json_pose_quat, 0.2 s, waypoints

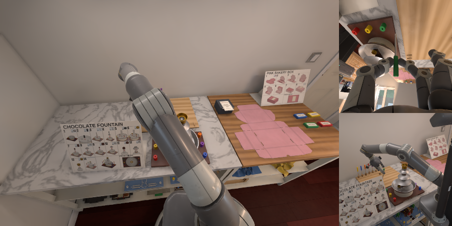R 592 273 217, -14 -48 -87, 99 -14 -8, 8, tips 0 -16 175, 30 94 176, 0 16 178, -30 94 177. Base. Camera 21 161 782, 70 3 -71, 4 -100 0
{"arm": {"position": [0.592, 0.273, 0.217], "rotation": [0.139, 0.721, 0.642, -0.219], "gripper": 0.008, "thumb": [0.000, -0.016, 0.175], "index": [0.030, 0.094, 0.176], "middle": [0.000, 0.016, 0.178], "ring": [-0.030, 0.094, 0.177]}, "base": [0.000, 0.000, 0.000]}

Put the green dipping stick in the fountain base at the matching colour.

{"arm": {"position": [0.554, 0.277, 0.211], "rotation": [0.178, 0.754, 0.573, -0.267], "gripper": 0.000, "thumb": [0.000, -0.008, 0.172], "middle": [0.000, 0.001, 0.172]}}
